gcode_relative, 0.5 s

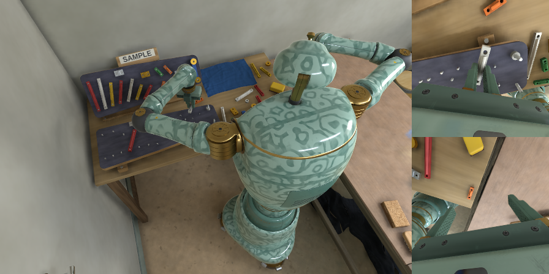R 389 -311 175, 1 1 -100, 56 -83 0, 110. L 476 260 111, 0 0 -100, -48 -88 0, 13. Base. Camera -364 397 1120, 53 -12 -84, -30 -95 -5

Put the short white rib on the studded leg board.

T2 G91 G1 X-40.6 Y-21.6 Z0.3 A-0.1 B0.0 C19.6 S0.0
